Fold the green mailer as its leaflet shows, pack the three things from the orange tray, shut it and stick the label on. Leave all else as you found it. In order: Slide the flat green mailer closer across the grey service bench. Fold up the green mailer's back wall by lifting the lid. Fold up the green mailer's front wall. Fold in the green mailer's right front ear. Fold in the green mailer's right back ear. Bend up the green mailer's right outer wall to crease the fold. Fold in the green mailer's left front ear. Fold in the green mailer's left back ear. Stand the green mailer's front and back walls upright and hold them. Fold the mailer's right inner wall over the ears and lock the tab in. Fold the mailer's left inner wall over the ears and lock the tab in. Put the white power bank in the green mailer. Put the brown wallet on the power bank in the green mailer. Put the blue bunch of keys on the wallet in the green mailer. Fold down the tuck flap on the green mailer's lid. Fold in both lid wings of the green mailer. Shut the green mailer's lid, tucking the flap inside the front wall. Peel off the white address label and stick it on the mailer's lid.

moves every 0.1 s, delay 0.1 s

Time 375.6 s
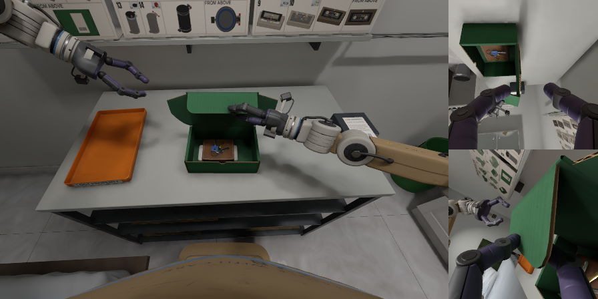C555 R506587341409501542522587545000t500490644i500505644e615571278 L443575352572568512489494599038t500532646i500478646e389524285 E500554

R500500499497500500500 Lt500497499i500507498
R500492496481500503500t500507497i500493496 Lt500497500i500501500
R500488495472501504500t500501500i500499500 Lt500496499i500505499
R500485496469501505500t500498500i500502500 Lt500489497i500511496
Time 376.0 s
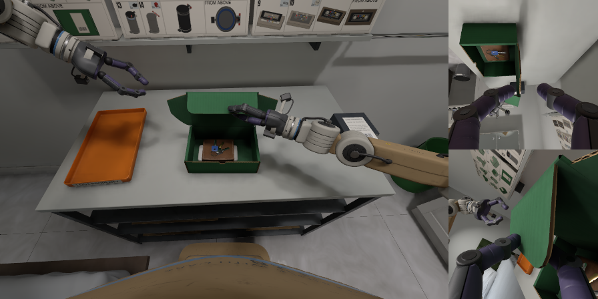C555 R506587340409502542521588542000t500490644i500505644e614572277 L443575352572568512489494599027t500525646i500482646e389524285 E500554

R500483498468501505500t500497500i500502500 Lt500499500i500500501
R500482500468501505500t500499500i500501500e501478511 Lt500501501i500494502
R500481502466502505500t500498500i500503500 Lt500504502
R503480501467502504500t500494500i500508501 Li500495501
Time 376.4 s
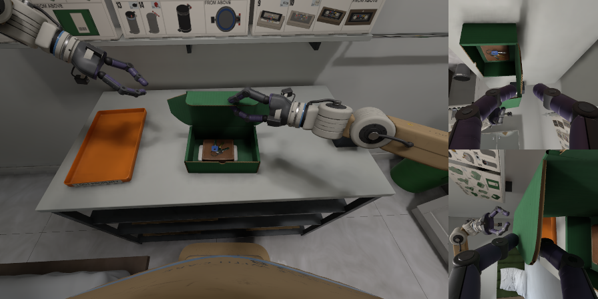C555 R506581340409514540515599498004t500487645i500507644e616565280 L443575352572568512489494599020t500520645i500484646e389524285 E500554

R510477496469502504500t500492501i500510502
R520476492472502503500t500492501i500509502 L501499498
R531476488473503501500t500496501i500506501
R539481490474504499500t500500501i500504501
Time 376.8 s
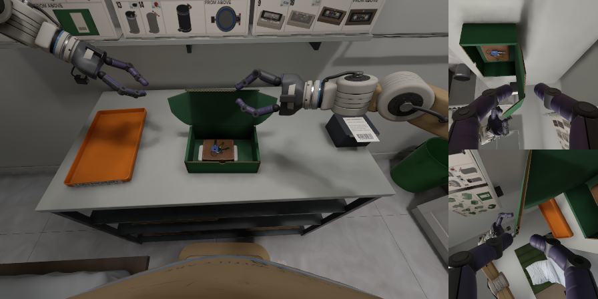C555 R512571338410528533508587451022t500478645i500517646e619555281 L443575352572568512489494599026t500522646i500479647e389524284 E500554

R548486495473507497500
R552492500473509495500t500501500i500502500
R554496503472509493500
R550500509471509493500i500501500
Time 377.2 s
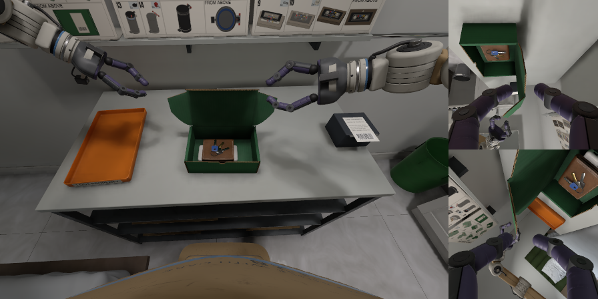C555 R532567337415544529505562421024t500479646i500520646e627545274 L443575352572568512489494599026t500522646i500479647e389524285 E500554

R545505518470510493500
R536511526471510493500
R529516531472510493500i500501500e463471535
R521516530475509494500e454468537
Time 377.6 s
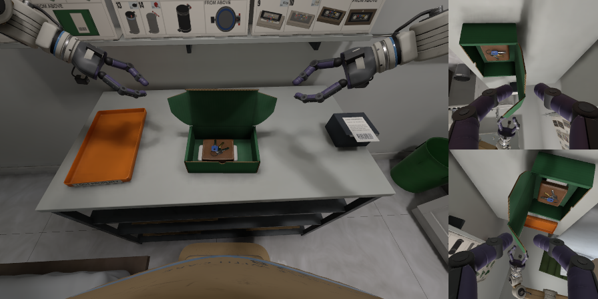C555 R550571346423562518496523403025t500479646i500520646e624537279 L443575352572568512489494599026t500522646i500479647e388524285 E500554

R512508519486506495500
R505501508
hold
hold
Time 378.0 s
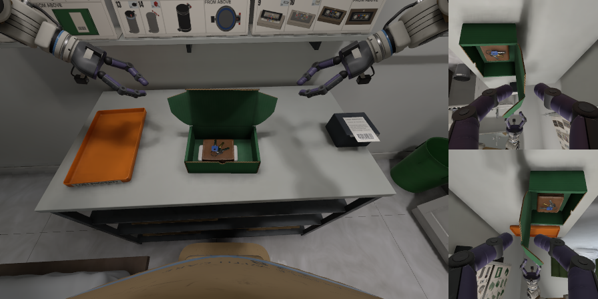C555 R555575352428568511490506401026t500479646i500521646e612528287 L443575352572568512489494599026t500522646i500479647e389524284 E500554

hold
hold
R499500498
R498500498
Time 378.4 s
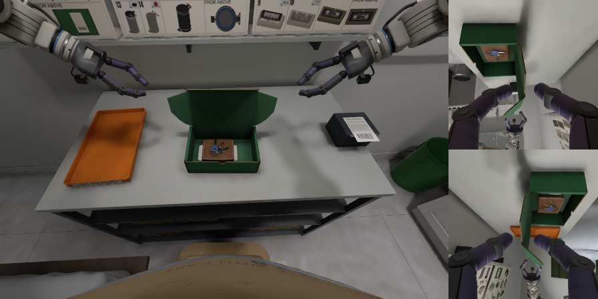C555 R555575352428568512490506401026t500479646i500521646e612528288 L443575352572568512489494599026t500522646i500479647e388524284 E500554

hold
hold
R498501499 L502501499
R487511502 L513511501499499500500
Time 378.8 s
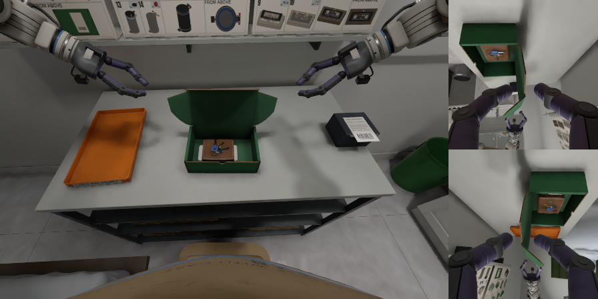C555 R554575352428568512490506401026t500479646i500521646e612528288 L443575352572568512489494599026t500522646i500479647e388524284 E500554

R476521504499501501500 L525522504t500499500i500501500
R472524504t500504499i500494499 L528525505t500495499i500507498
R476521503t500504500i500496500 L524521503500499499500t500496500i500504500
R480517502t500500501i500500501 L520517501t500496499i500506498
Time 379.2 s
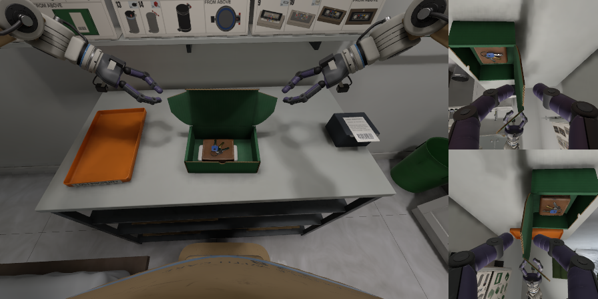C555 R545584354428568511489505401022t500481646i500519646e609533290 L452584354572568511489495599020t500519646i500482646e392529287 E500554

R482515501t500504499i500495499 L518516500t500497501i500503501
R487510500t500504500i500496500 L513511500t500498499i500503499
R493505499t500504498i500494498 L508505500t500494498i500509497
R497501498t500503501i500497501 L504502499t500499500i500501500
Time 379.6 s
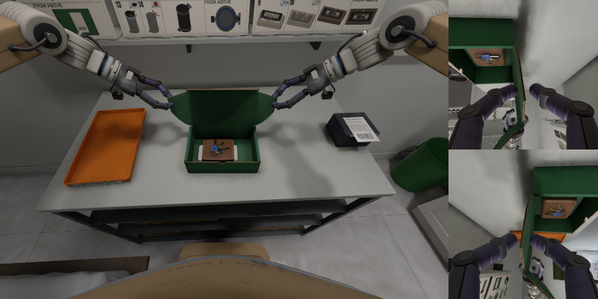C555 R539590356428568511489505401015t500484645i500515646e605537293 L458590355572568512488495599013t500516646i500486646e394534290 E500554

R499500498t500500501i500499500 Lt500495499i500506498
Rt500505498i500493497 Lt500499501i500499502
Rt500502500i500498500 Lt500498499i500504499
Rt500505498i500494498 Lt500493497i500511495
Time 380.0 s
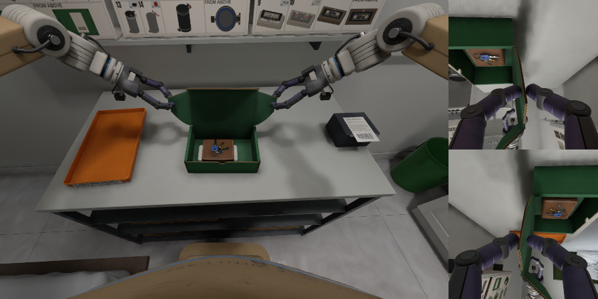C555 R538590356428568512489505401006t500488645i500510645e605538293 L459591355572568512488495599004t500511645i500490645e395534290 E500554

Rt500508497i500488496 Lt500487495i500519491
Rt500498501i500503501 Lt500489495
Rt500502499i500497499
Rt500508497i500489495 Lt500490495
R499498497499502500500t500513494i500482491 L500498497499498500500i500516492
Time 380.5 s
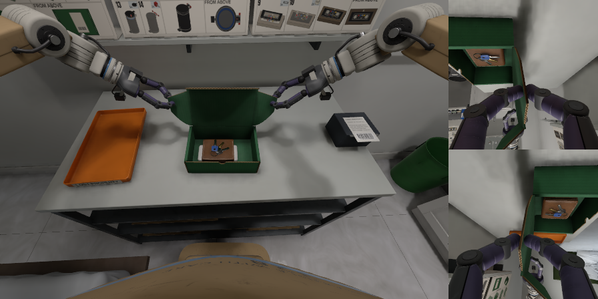C555 R538590356428568512489505401001t500490645i500508645e605538293 L459591355572568512488495599000t500508644i500494644e395534290 E500554

R498499489495511502500 L502499489495489499500
R496498481490521504500 L504499481490480497500
R493498476487528505500 L507498476487473495500e471517480
R488498476486530507500t500511495 L511498476486470493500e476516482
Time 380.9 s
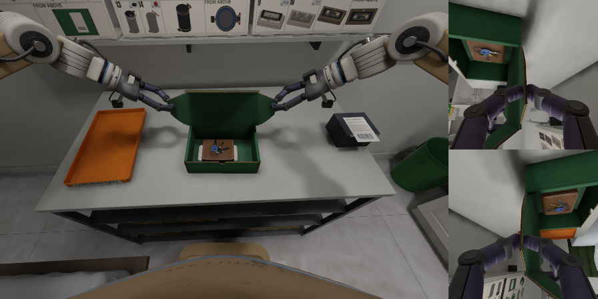C555 R538590351429567520469495405000t500492644i500506644e612542289 L459591351571568520468505595000t500509644i500494644e388537286 E500554

R484498478486530509500i500485493 L516499477486470491500e482515484
R481500479485530511500 L519500479486470490500
R479501482486530513500 L521502482486470489500
R478503484487529513500i500483491 L522503484486471487500
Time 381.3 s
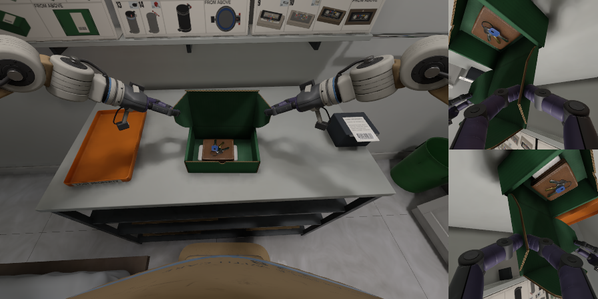C554 R533590344433565535437475426000t500492644i500507645e619550282 L464590344567565535437525574000t500508643i500494644e379543279 E500554

R479505484489526513500e495514500 L522506484489474487500
R480509483493521512500e495516499 L520509483494478488500
R486514480502512508500t500508497i500480489 L514515480502487492500t500492498i500519490
R492519478510504503500 L507520477509496497500
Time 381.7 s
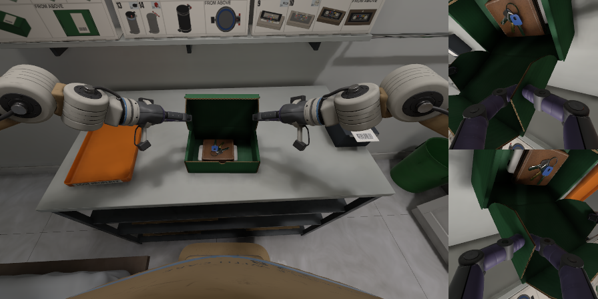C554 R525592338438559552421453460000t500494643i500509646e619556281 L472593338561559553421547539000t500507642i500491646e379549278 E500554

R496524477513501501500 L503524476513500499500t500493498i500522488
R499525480513500501500 L502525479514501499500
R501524483512499501500 L500525483512501499500
R503521487511499501500i500477487 L498522487510501499500
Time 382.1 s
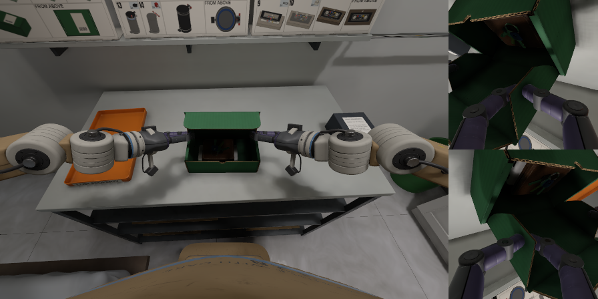C554 R524600331439549562421459455000t500494643i500510646e622569272 L473600330561549562421541545000t500507643i500491646e376561270 E500554

R502513493 L498514492506501500500
R501506497503500500500 L499507496503500500500
hold
L501501499
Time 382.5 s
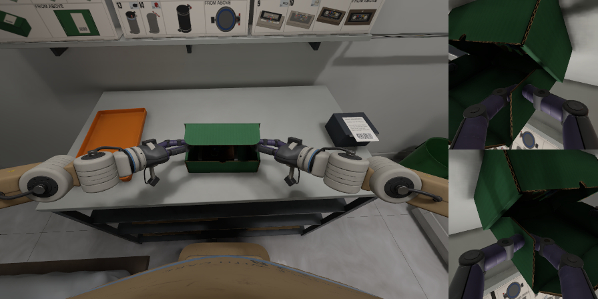C554 R525606328439543566421463451000t500494643i500509646e624577263 L472606327561543567421537548000t500507643i500491646e375569263 E500554

Rt500510496i500473483 Lt500495498i500517491
Rt500519490i500462471 L500500499500501500500t500498499i500506497
Rt500523487i500458465 L500500499500502501500t500501500i500499500
Rt500523486i500457464 L499499500t500502500i500498500
L499499499500501501500t500501500
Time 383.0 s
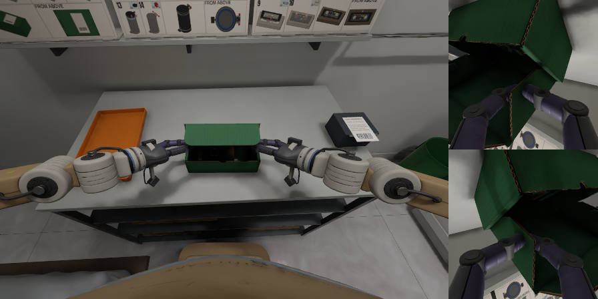C554 R525606328439543567421463451000t500495643i500509646e624577263 L472606327561543566421536549001t500507643i500490646e374569263 E500554

Rt500522487 L499499496500501501500t500503500i500498499
L499499492499501501500t500503501
L498499485497501501500t500503501i500498500
Ri500456463 L495497481494500501500
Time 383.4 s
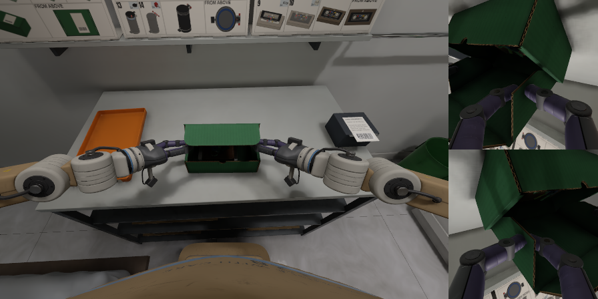C554 R525606328439543567421464451000t500495643i500509646e623577263 L472606326561544565421535550006t500511643i500488646e374568262 E500554

L487492488485500501500
L479486499475499502500t500499500i500498500
L479476512468498503500e504443531
L485467520466498504500e519447539
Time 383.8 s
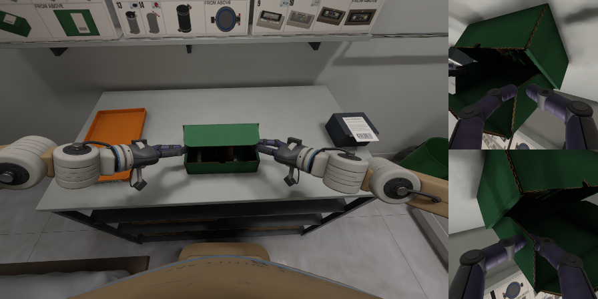C554 R525606328439543567421464451000t500495643i500508646e623577263 L469604321561554558421542545010t500512644i500485647e371557265 E500554

L496460525466498505500i500503499e533453546
L508459526468498504500t500501501e543458547
L522468525474498503500t500503501
Rt500521488 L533481523481499503500t500504501
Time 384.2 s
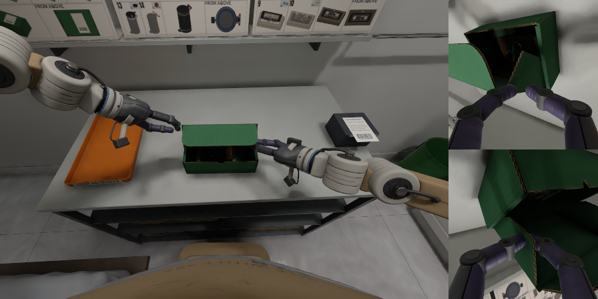C554 R525606328439543567421464451000t500495643i500508646e623577263 L465590330557578524418555517009t500511644i500485646e381538281 E500554

L541495519487499502500t500503501
L543503515492499501500t500502501
L540507509496500501500
Rt500516492i500464474 L537509504497500501500
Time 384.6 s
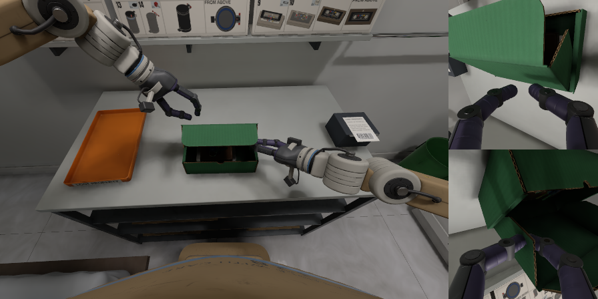C555 R525606327439543567421464451000t500495643i500508646e623577263 L478587337555583508417555504013t500515645i500485646e403532294 E500554

R501499499t500506497i500486493 L534509501498499500500
R502499500500498500500t500499500i500501500 L530509500498499500500
R502499500500498499500t500498500i500502500 L519505499
R502499500500498499500t500499500i500499499 L507501499
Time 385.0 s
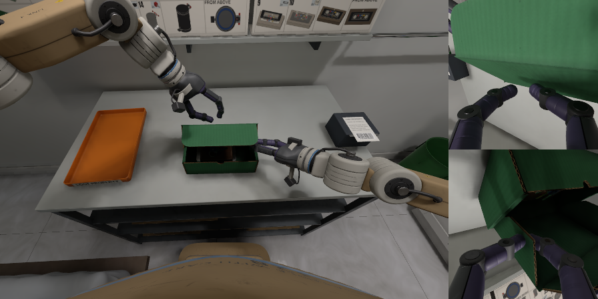C555 R525606327438543566421464450000t500495643i500510646e624576263 L494591339554584503416554501013t500516646i500485646e418533299 E500554

R501498498t500497500i500500499
R501498495500499499500t500497500i500501499
R501499487499499499500t500498500
R504498480496499499500i500500499
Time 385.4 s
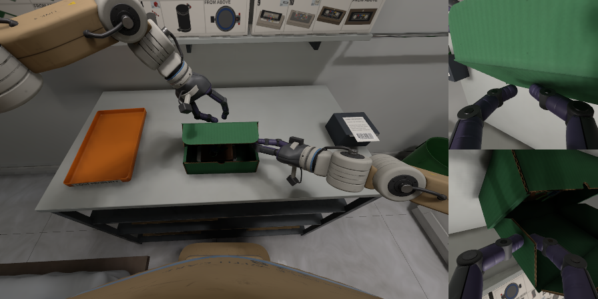C555 R526605327438544565422465448005t500492643i500513647e625575262 L496592339554584503416554501013t500515646i500485646e419533299 E500554

R512493484488500499500
R520486494480501498500t500499501i500501500
R519474501474502497500t500496502 Lt500501500
R512462503470502496500t500495503i500502501
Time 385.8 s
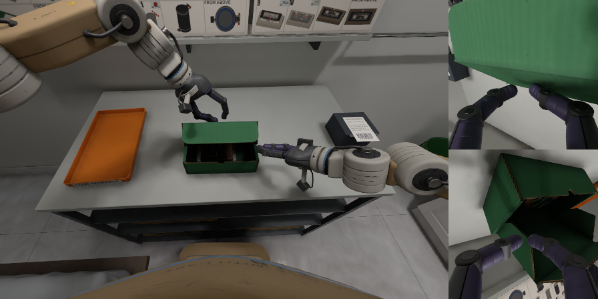C555 R530603321438554557422458454007t500491643i500514646e628566265 L496592340554584503416554501013t500515646i500485646e419533299 E500554

R501455502471502495500t500495502e476443546 Lt500501501
R490453500473503494500
R475460496479502495500e461454541
R464469493485501497500e461460533
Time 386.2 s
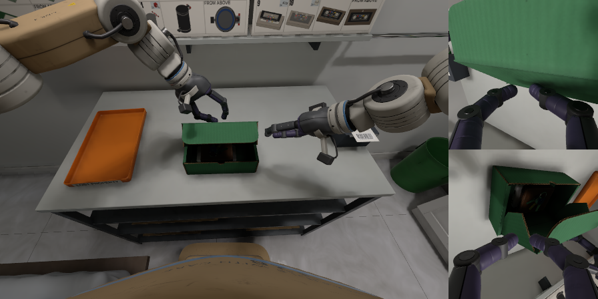C555 R533590322442573537419449472013t500486646i500515647e621544281 L496592340554584503416554501013t500515646i500485646e419533299 E500554

R459479493491500498500t500499500e462467526
R458487494494500499500e462475521 Lt500503501
R461498495496500499500
R465504497497500500500 Lt500502500
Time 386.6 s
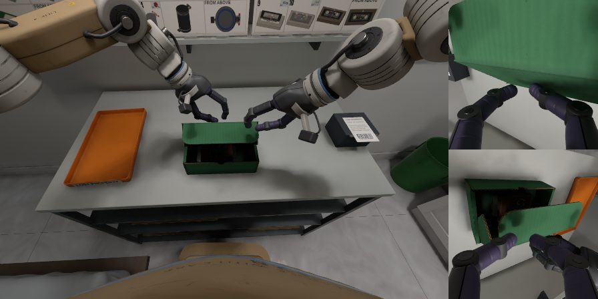C555 R517579319446581522416448484015t500484646i500515647e605530292 L496592339554584503416554501013t500515646i500485646e419533299 E500554

R468507499498501500500
R471507499
R482504498500500500500
hold
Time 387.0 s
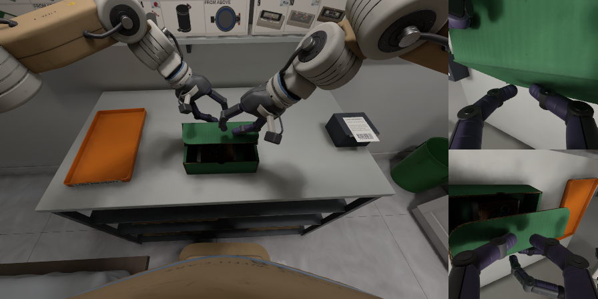C555 R504582318447582519415448487015t500484646i500515647e592530297 L496592339554584503416554501013t500515646i500485646e419533299 E500554

hold
Lt500502501
hold
hold
